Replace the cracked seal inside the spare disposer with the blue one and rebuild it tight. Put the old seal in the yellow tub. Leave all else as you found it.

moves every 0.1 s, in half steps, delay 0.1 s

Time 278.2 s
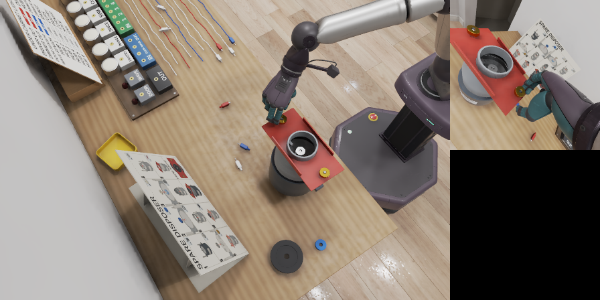C566 R532743386500600500442500418038t515522624i523579626m507572625r490540566l479540559e630673427

R559500511i501496499
R533500533i500497500m500489498
R502498546m499488497
R472500550i500499500m499489497
R448500548m498492498
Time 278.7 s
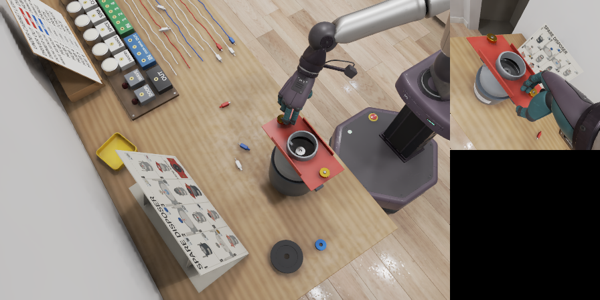C566 R541743388500600500443500418036t515522624i524573626m508572625r490540566l479540559e637670429

R433502536
R437502512m499502501
R449502491i499506501m500505501
R470502471i500508501m500505501
R504500458i500507501m500504501
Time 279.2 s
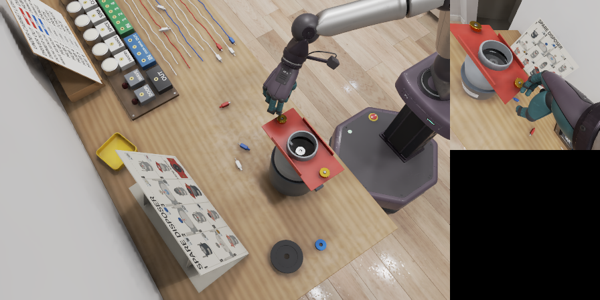C566 R529743392500600500443500418033t515522624i523571625m506569624r490540566l479540559e628674429

R530496454i500502500
R554496461
R569498470i501498500
R567498494i501495500
R557500513i501496500
